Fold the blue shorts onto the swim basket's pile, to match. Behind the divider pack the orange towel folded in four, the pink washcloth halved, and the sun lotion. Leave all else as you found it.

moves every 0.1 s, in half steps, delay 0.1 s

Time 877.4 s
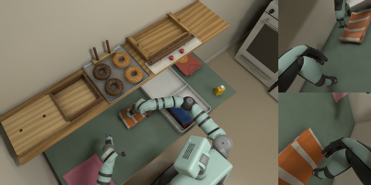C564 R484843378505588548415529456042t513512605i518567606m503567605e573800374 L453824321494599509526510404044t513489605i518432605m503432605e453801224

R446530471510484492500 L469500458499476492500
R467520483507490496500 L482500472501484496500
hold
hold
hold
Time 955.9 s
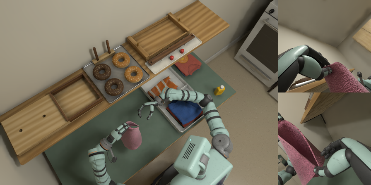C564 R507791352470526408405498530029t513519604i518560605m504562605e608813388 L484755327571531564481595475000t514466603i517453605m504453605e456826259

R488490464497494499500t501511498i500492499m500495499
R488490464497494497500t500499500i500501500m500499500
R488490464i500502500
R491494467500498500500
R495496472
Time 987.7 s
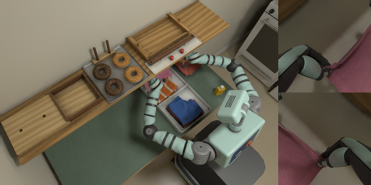C564 R554812481451582531438443553000t512533606i519543606m505543607e663804448 L513812449483582555536557426001t512467603i518454605m504453605e518810336

R489518516 L489518516
R489518516 L488520515
R489518516 L488520515
R490518516 L488520515
R490518514 L490518514
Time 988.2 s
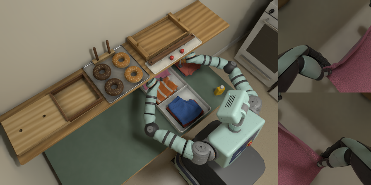C564 R550818486451582531438443553000t512533606i519543606m505543607e659807447 L509818454483582555536557426001t512467603i518454605m504453605e520812340

R494510508 L494508508
R500500500
hold
L503496495
hold
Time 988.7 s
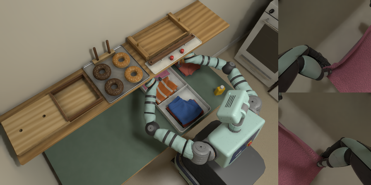C564 R549819487451582531438443553000t512533606i519543606m505543607e658807446 L508820455483582555536557426001t512467603i518454605m504453605e521813341

hold
hold
hold
hold
hold
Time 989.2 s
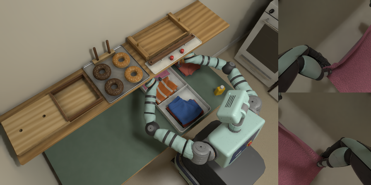C564 R549820487451582531438443553000t512533606i519543606m505543607e658807446 L508820455483582555536557426001t512467603i518454605m504453605e521813341

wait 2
R503506497 L501506497
R503516495 L501516497e502506499
R501520497501502502500 L503520495e502510499
R501520497 L503518495503498501500e503514501
R503518495 L503518497
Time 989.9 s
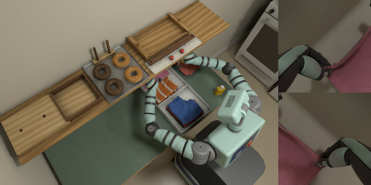C564 R549823487451581531438442554000t512533606i519543606m505543607e658810446 L508823455483582555536557426001t512467603i518454605m504453605e521814340

R503520495e496508499 L503518497500498500500
R503518495498502501500 L503520495
R504518494 L503520495
R504518494500502500500 L503518495
R504520494 L504520494500498500500
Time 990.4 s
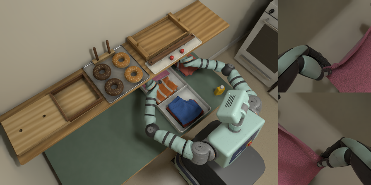C564 R550829486451581531439442555000t512533606i519543606m505543607e659813446 L508829455482581555537558427001t512467603i518454605m504453605e521818339

R504520494 L504520494
R503516495500502500500 L504516494500498500500
R503510497 L503508497
L501500497
hold
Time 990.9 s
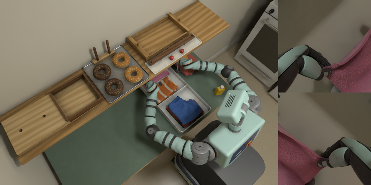C564 R550835486452581532440442556000t512533606i519543606m505543607e659817445 L509835454481581555538558428001t512467603i518454605m504453605e522822339

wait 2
R501496497
Re494484502
Re496462506
Re496450506
Re493448504
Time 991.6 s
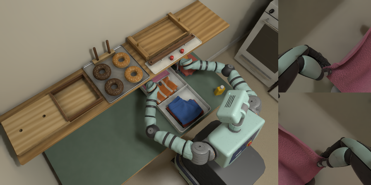C564 R550835486451581532440442556000t512533606i519543606m505543607e659810446 L509835454481581555538558428001t512467603i518454605m504453605e522822339

Re490448501
Re487448500
Re487462498
hold
hold
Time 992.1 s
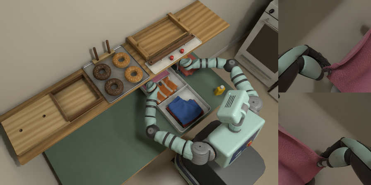C564 R550835486451581532440442556000t512533606i519543606m505543607e658800447 L509835454481581555538558428001t512467603i518454605m504453605e522822339

hold
hold
R504506494501500497500 L504508494
R506516492503502497500 L506518492499500503500
R506522492503502497500 L506520492
R506522492503502497500 L506522492498498501500
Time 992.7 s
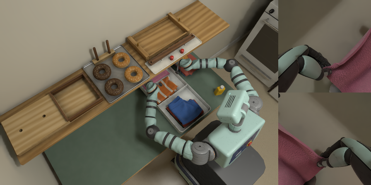C564 R551838485453582534440443555000t512533606i519543606m505543607e658801447 L509838453481581555537558427001t512467603i518454605m504453605e522824338

R506522492503504497500 L506522494
R506520492503502497500 L508520491
R508518491501502497500 L509518489
R510518486 L508518487498498501500
R510516486 L508518487
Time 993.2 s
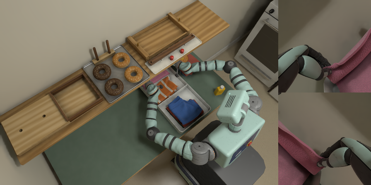C564 R552844483456582536439443556000t512533606i519543606m505543607e659806447 L511844451480582554538557427001t512467603i518454604m504453605e523829336

R511518488499502498500 L511516488
R510518486e497508499 L510518486498498501500
R510516486 L508518487
R511516488497502499500 L510516486499498498500
R510516486 L510516486497498499500
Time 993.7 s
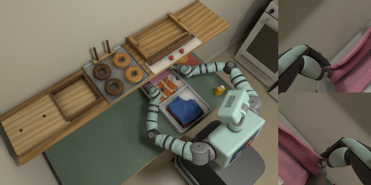C564 R555850480457583536439444557000t512533606i519543606m505543607e661808447 L513850448479583552539556427001t512467603i518454604m504453605e524833334

R510516486499502498500 L510514486497498499500e499504496
R510514486499502496500 L510514486497498497500
R512514485497502497500 L510516484
R511514488 L510514486497500499500
R508508491 L508506491
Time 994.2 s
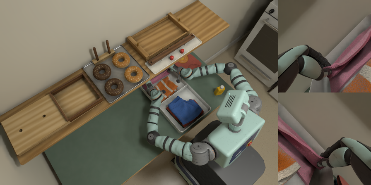C564 R558855477460585535439447559000t512533606i519543606m505543607e662811447 L516855445480584550541554426001t512467603i518454604m504453605e524836331

hold
hold
hold
R501502497499500498500 L499502498498498501500
R501508497497500499500 L499508498497498499500
R501510497497500499500 L501510497
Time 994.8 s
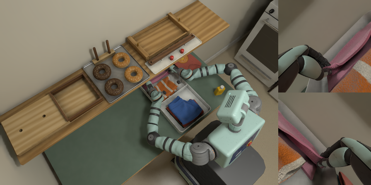C564 R558857476460585534439447559000t512533606i519543606m505543607e662812447 L516857444480585549542552426001t512467603i518454604m504453605e524836332

R501508497 L501510496497500499500
R501504497499502498500
L501498497
hold
hold
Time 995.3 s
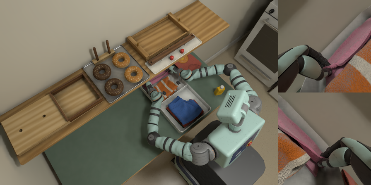C564 R558859476461586534439449560000t512533606i519543606m505543607e661813447 L516859444481586548542551425001t512467603i518454604m504453605e524837331

Li499511496
R502496499500498500500t502521492i498487494m499492495 Lt502489496i499507497m500503498
Rt501507497i499498498m499500497 L502494499t501498499i500501499m500499499
R501494497t500503498i498499499m499500498 L502492499501500502500t501504501i501496501m500496501
R501494497t499496498i497504499m499506498 Lt501507501i501493501m500495501
Rt500499498i498500499m499502499 Lt501507501
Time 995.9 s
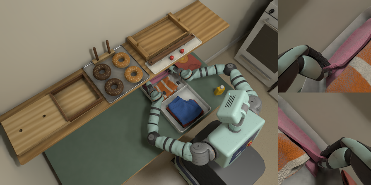C564 R558859476461586533438449560000t512533605i518546606m504545605e662812447 L516859444480586548542552425008t513470604i518451605m504450605e524837332

R501494497t500494498i498506498m499508499 L501494497t500508500i500492500m500495500
R501492497t501496499i499504499m499503500 L501492497t500502500i500498500m500498500
R501492497t501491499i499510499m500508500 L501492497t500504500i500496500m500495500
R501492497t500495501i501505501m500504501 L501492497t500502500i500499500m500497500
R501492497t500491501i501509501m500509500 L501492497t500505500i500495500m500494500
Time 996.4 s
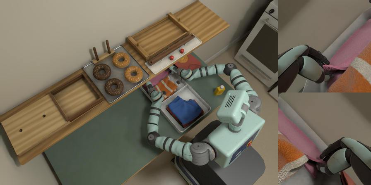C564 R558858476461586533438449560016t513525603i517554604m503553605e662812447 L516858444480586548542552425021t513477604i518444605m504444606e524836331

R501492497t500495501i501504501m500505500e496494499 L501492497t500502500i500498500m500498500
R501492497t500493500i500507500m500508500e496494499 Lt500506500i500494500m500495500
R503492497t500498500i500502500m500502500e496496499 L501494497t500502500i500498500m500499500
R503492497t500494500i500506500m500506500 L503492497t500506500i500494500m500495500
R503492497t500497500i500502500m500502500 L505490496t500502500i500499500m500498500
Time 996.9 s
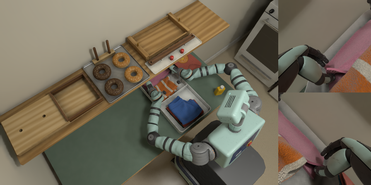C564 R558857476461586533438449560030t513518604i518561605m503561605e662810447 L516857444480586548542552425030t513482604i518439605m504439606e524836331

R503492497t500494500i500506500m500506500 L504492494t500506500i500495500m500494500
R503492497t500498500i500502500m500502500 L503492495t500502500i500499500m500498500
R504492494t500495500i500505500m500505500 L503492495t500506500i500495500m500495500
R504492494t500498500i500502500m500502500 L503492497t500502500i500498500m500499500
R503492495t500495500i500505500m500505500 L505492496t500505500i500494500m500495500
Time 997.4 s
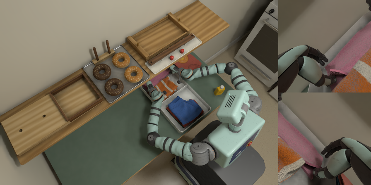C564 R559855475461586533438449560042t512512604i518567605m503567605e663810447 L517855443480586548542552425042t512488604i518433606m504433606e523835331

R503492495 L504492494t500504500
R504486494 L504488492
R506482492498500501500 L506482492499500498500
R507480489497500499500 L508478491
R508478491 L506478492497500499500
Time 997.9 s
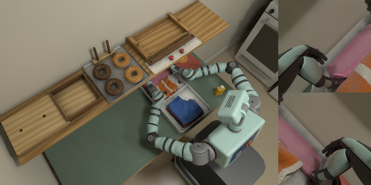C564 R560852473461586533438450560049t512509604i518570605m503570605e664808448 L518852442481586548543551425050t512492604i518429605m504430606e522835330

R506476494497498499500 L504476492496502499500
R504476494497498497500 L504476494
R504476494497498497500 L504474494497502497500
R504474494497498497500 L506476494497502497500
R503482495 L504484494
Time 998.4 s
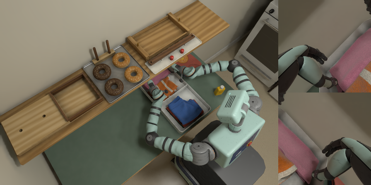C564 R561846472463588530436453561049t512509604i518570605m503570605e666803448 L519846440483588545542548423050t512492604i518429605m504430606e521831330

L501492497
hold
hold
R506480492497500497500t500498500i500502500m500502500e496478499 L506478492493502498500t500502500i500499500m500498500
R512460485493502492500 L510460484489504497500i500498500
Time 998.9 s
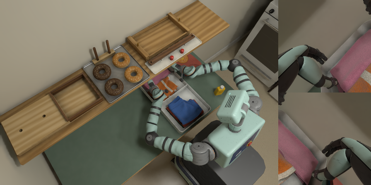C564 R561846472464589529436454561049t512509604i518570605m503571605e666802448 L520846440484588544542547422050t512492604i518429605m504430606e521831330

R513452483492502490500t500496500i500504500m500504500 L510452480488504496500t500503500i500497500m500497500e486458502
R513454483491502492500t500498500i500502500m500502500 L510454480488504496500
R514454485491502492500t500495500i500504500m500504500 L509456482488504496500t501503500i499497500m500496500
R513456483491502490500t501498500i500501500m500501500 L511456482488504496500m500497500
R516458480490504489500t501494500i500505500m500505500 L513456477486506496500t500504500i500497500m500496500
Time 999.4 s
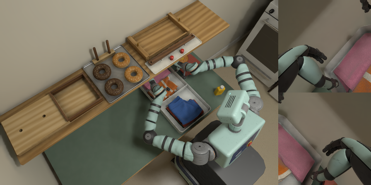C564 R565834468472593523433464565058t512504604i518575605m503575605e667791448 L522834435489593535541536416057t513495604i518426606m504426606e517821330

R521458474489504487500t500498500i500502500m500502500 L515456470482508497500t500503500
R523458469489504485500t500494500i500506500m500506500 L519458468480508498500t500504500i500496500m500497500
R526458470489506485500t500498500i500501500m500502500 L519458468480508498500
R524458471489506485500t500494500i500506500m500506500 L519458468482508496500t500503500i500496500m500497500
R521462474491504486500i500504500 L517460469482506497500i500498500
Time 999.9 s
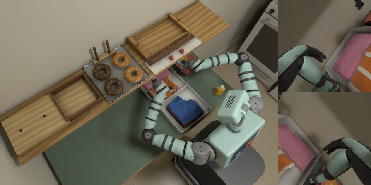C564 R572822460486598513433481572069t513498604i518580605m503580605e668779445 L527822426494598518534519408067t513500604i518421606m504421606e515808330

R513476483495502491500 L512474479489504499500t500502500
hold
hold
hold
R501496497
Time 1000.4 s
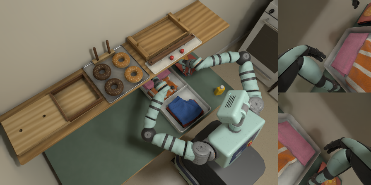C564 R573820458491599511433486573076t513495604i518584605m503584605e668776445 L529820424495599513533514407070t513502604i518419606m504420606e515805330

hold
hold
R501496497
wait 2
B499500500
B490500500
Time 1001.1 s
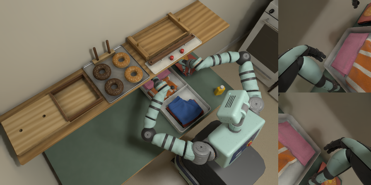C564 R573820458491599511433486573076t513495604i518584605m503584605e668776444 L529820424495599513533514407070t513502604i518419606m504420606e515805330

B475500500
R508490491500500500500 L508490491500500500500 B463500500
B460500500
L506492492 B466500500
B480500500
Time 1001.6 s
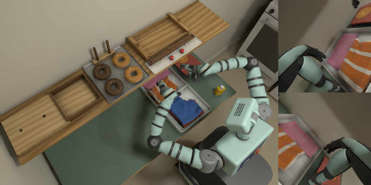C564 R586818442490599511433485573076t513495604i518584605m503584605e679776431 L541818408495599513533514407070t513502604i518419606m504420606e525804316

hold
hold
hold
hold
hold
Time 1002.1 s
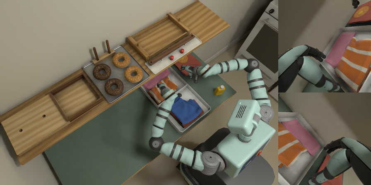C564 R584820444491599510433487573076t513495604i518584605m503584605e680776430 L540820410496599512533513406070t513502604i518419606m504420606e526805315

hold
hold
hold
hold
R508496497500498500500
